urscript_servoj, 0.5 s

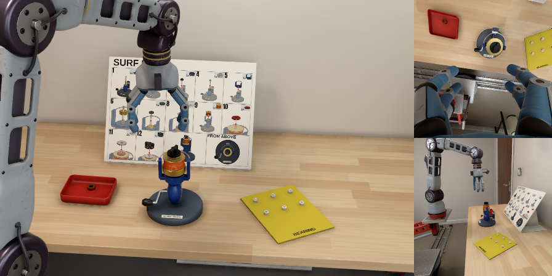R joints 29 8 102 1 69 50, 713 -227 281, 0 1 -100, 18 -98 -1, 87, tips 18 -52 147, 18 51 147, -18 51 147, -18 -51 147. Torso joints 334. Camera -517 -414 952, 87 5 -50, 7 -100 1
servoj([0.5141, 0.1444, 1.7887, 0.0107, 1.2101, 0.8711])
rq_move(78)
set_thumb([0.018, -0.052, 0.147])
set_index([0.018, 0.051, 0.147])
set_middle([-0.018, 0.051, 0.147])
set_ring([-0.018, -0.051, 0.147])
set_torso([0.334])

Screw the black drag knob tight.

servoj([0.5143, 0.1449, 1.7878, 0.0108, 1.2121, 0.8712])
rq_move(52)
set_thumb([0.018, -0.058, 0.146])
set_index([0.018, 0.058, 0.146])
set_middle([-0.018, 0.058, 0.146])
set_ring([-0.018, -0.058, 0.146])
